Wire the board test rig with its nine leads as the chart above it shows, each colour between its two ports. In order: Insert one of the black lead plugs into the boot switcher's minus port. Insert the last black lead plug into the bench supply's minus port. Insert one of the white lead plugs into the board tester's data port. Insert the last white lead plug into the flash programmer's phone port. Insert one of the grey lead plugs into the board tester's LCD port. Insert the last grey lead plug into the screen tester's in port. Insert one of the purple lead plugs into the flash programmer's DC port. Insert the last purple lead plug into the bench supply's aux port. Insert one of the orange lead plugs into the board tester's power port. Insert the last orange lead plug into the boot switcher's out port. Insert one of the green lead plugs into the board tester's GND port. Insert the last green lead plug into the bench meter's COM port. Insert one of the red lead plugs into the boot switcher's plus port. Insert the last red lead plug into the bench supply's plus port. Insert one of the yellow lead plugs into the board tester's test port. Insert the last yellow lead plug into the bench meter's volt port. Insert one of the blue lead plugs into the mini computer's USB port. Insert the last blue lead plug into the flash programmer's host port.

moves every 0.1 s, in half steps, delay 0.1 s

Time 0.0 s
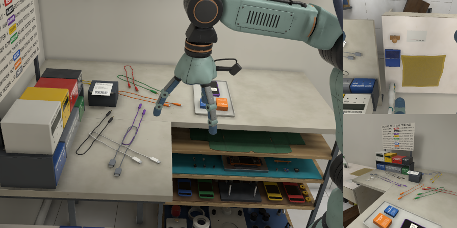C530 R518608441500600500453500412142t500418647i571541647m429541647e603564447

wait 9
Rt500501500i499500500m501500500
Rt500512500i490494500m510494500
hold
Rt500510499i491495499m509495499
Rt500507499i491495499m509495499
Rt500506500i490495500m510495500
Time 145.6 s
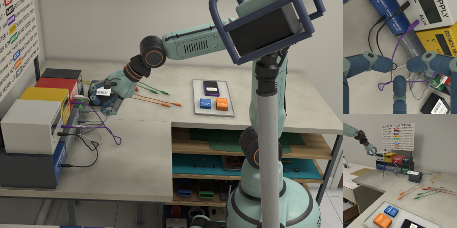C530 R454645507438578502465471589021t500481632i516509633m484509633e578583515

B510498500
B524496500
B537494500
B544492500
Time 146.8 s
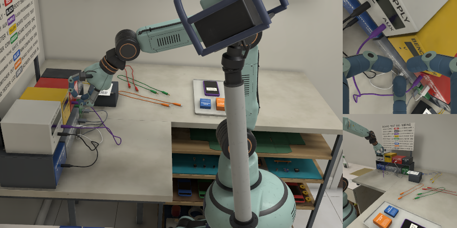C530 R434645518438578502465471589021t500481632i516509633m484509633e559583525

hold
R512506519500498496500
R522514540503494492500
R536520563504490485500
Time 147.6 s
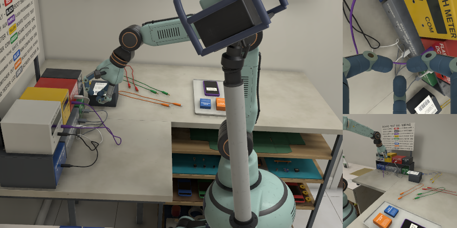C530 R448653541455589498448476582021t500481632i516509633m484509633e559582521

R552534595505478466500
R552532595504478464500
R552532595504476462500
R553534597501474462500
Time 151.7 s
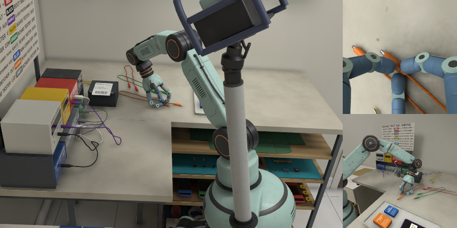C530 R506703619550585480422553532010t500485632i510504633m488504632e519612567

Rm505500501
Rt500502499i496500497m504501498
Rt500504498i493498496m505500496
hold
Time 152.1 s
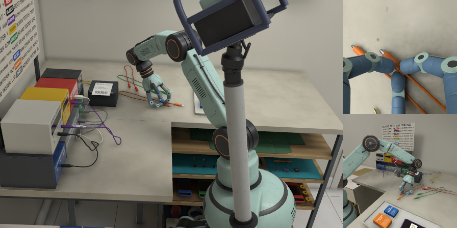C530 R506703619550585480422553532008t500485632i510503632m490503633e519612567

Rt500503499m505500497
Ri494499497
hold
hold
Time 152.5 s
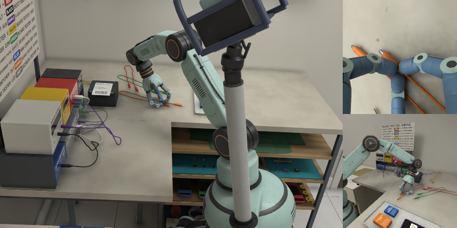C530 R506703619550584480422554532006t500487630i509503632m489503632e519612567

Ri493499497m506500497
Rt500502500i493498496m507499497
hold
R504504498t500503499i492498495m509498495
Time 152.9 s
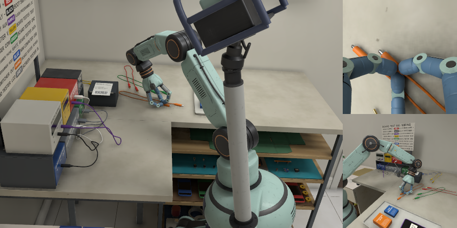C530 R506703619550584480422554532006t500487630i508502632m489503632e519612567

R504498498t500503499i491497494
R504488498t500504499i490497494m510497494
R502478499i489496493m511497493
R500468500t500504498i489496492m512496492
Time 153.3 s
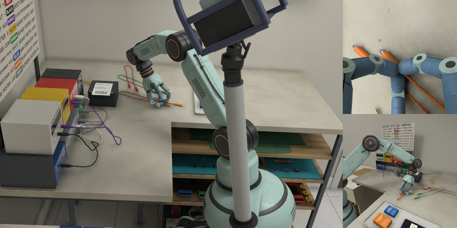C530 R506701619550584480422554531003t500490629i507502632m490503632e520611566

R500464500t500504498i488495491m512496492
R500464500i487495491m513496492
R500466500t500505498i486494490m514495491
R500478500
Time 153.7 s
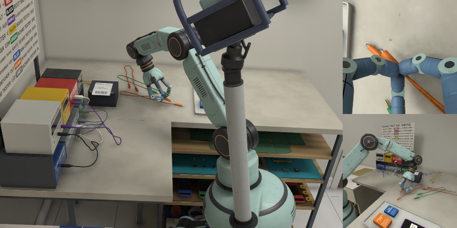C530 R506693619550584480422554531002t500491629i507502632m491502632e521609565

Rm514495490
Rt500506497i485494489
Rm514495489
R499498498502502499500
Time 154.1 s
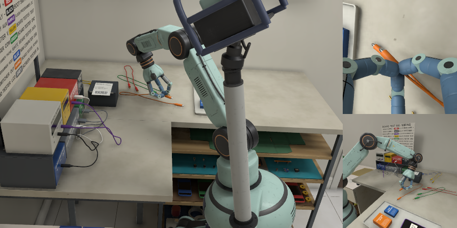C530 R506691619550584479422554531001t500491630i507502633m491502633e521609564

R498480496503506501500m515495489
R492462488505512502500
R477470462512524505500i485493488
R462490434518538509500t500506496
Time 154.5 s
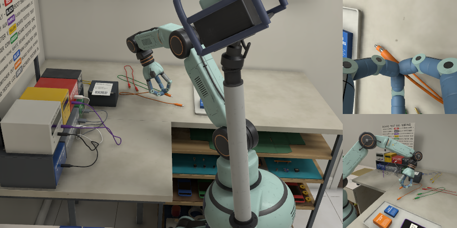C530 R505686617548585479424552539001t500491630i507502633m491502633e523605561

R456500421520548513500
R453502419520556513500
R453504419518560513500
R453504419516564514500
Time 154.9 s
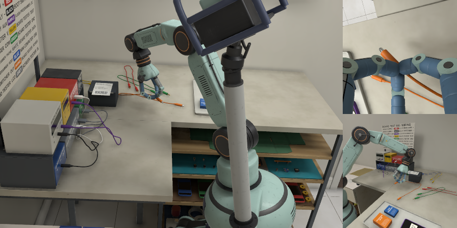C530 R494687600532592478441538572001t500491630i507502633m491502633e527597549

R455504420512568514500
R454504422510570515500
R455504424505570515500
R458504425501572515500
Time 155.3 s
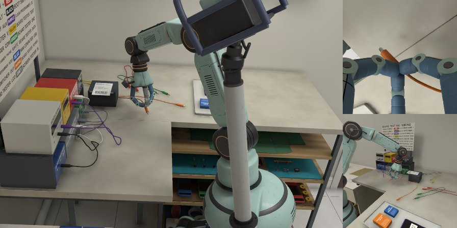C530 R484688582511597476482525595001t500491630i507502633m491502633e533591539

R459504427497572513500
R460504428493570513500
R458506429489570514500
R458506429487568513500
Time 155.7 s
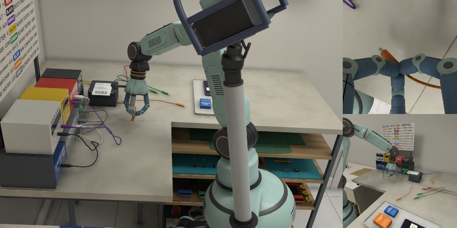C530 R474689566488596474531528591001t500491630i507502633m491502633e540587531

R459506427483566511500
R459504427479566513500
R458504425475566513500
R453506420470566513500
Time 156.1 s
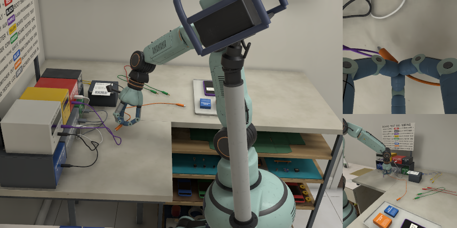C530 R464690550467591474567542561000t500491630i507502633m492502633e546585525

R453506419469562513500
R453508420468556512500
R452508421467550510500
R449508425467546510500
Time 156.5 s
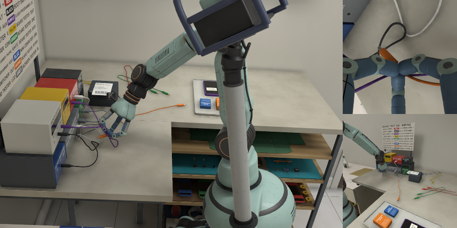C530 R453691532448581473581557515000t500491630i507502633m492502633e547584524

R444516445470540511500
R442524469475530508500t500507496
R449524487485518505500
R461518497
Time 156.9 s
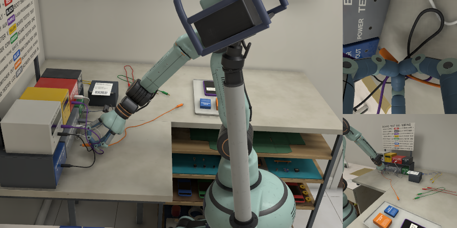C530 R440695522436572473577561481000t500491631i507502633m492502633e538587526

R479510499498502501500i485493488m514494489
R494504501
hold
hold
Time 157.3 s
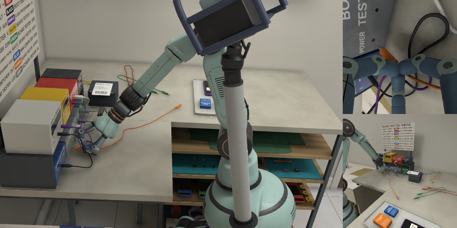C530 R437697522435571473576561479000t500491631i507502633m492502633e535588527

R487498502499502503500t500508495i484492487m515494488
R478498504500506504500i483492486m516494487
R482500500m516493487
R491502496
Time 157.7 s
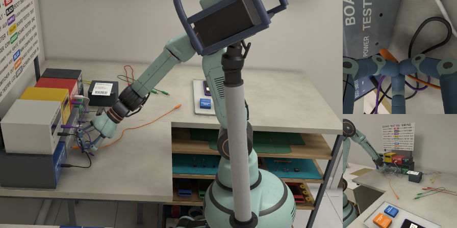C530 R434697522433570475575563477000t500491631i507502634m492502633e534589527

R493504495t500508494
R493504495
R494502496
R493500499
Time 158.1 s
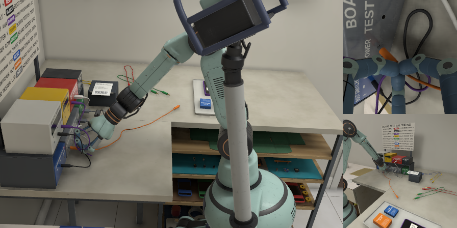C530 R432697521433570475574563477000t500492631i507502634m492502633e533589527

R492500502
R493498504
hold
hold
